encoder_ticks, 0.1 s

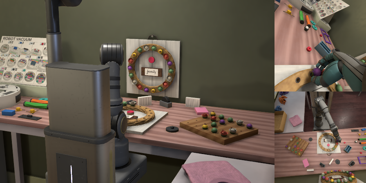R joints -5 3 24 115 19 28 -32, 423 245 849, 0 0 -100, 70 71 0, 25, tips 13 19 104, 20 57 105, 5 57 106. Torso joints 372. Base. Camera -1166 -683 1381, 88 41 -25, 42 -91 0
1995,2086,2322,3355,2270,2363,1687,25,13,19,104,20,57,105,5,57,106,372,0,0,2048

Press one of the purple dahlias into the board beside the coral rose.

1994,2107,2324,3372,2277,2327,1672,11,15,43,97,18,45,102,5,46,102,372,0,0,2048
